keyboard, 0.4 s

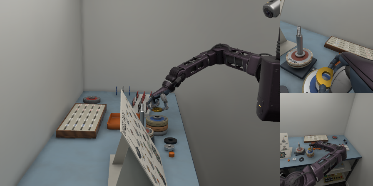R 87 489 1492, 1 88 -47, -100 0 -1, 24, tips 13 14 91, 13 64 91, 5 38 53, -9 36 47, -19 35 43. Base. Camera 1492, 0 26 96, 100 -2 0

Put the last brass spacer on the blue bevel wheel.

> d1 f8 s2 x15
